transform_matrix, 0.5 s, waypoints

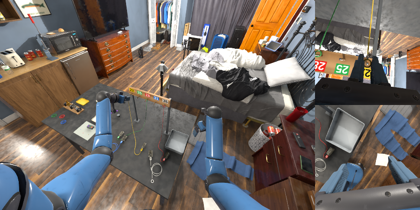R 593 -225 291, 14 0 -99, 38 -92 5, 94. L 760 319 388, 74 -27 -62, 34 94 0, 19. Base. Camera 113 11 975, 71 9 -70, 12 -99 0
right matrix: 0.914 0.380 0.142 0.593 0.384 -0.923 0.001 -0.225 0.131 0.053 -0.990 0.291; gripper: 0.094
left matrix: -0.582 0.345 0.737 0.760 0.211 0.939 -0.273 0.319 -0.786 -0.004 -0.619 0.388; gripper: 0.019
base: 0.000 0.000 0.000

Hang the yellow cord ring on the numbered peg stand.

right matrix: 0.914 0.380 0.142 0.593 0.384 -0.923 0.002 -0.226 0.132 0.053 -0.990 0.291
left matrix: -0.575 0.345 0.742 0.762 0.211 0.939 -0.272 0.321 -0.790 0.000 -0.613 0.389; gripper: 0.014
